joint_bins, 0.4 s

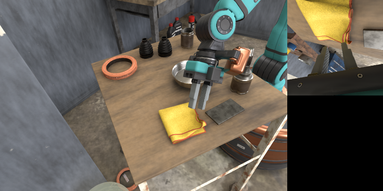R joints -33 -5 119 33 33 -104, 562 407 879, 31 57 -76, -82 -24 -51, 28. Camera 681 778 1297, 6 -72 -69, -99 4 -13

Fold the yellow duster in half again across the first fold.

146 153 98 150 187 128 73
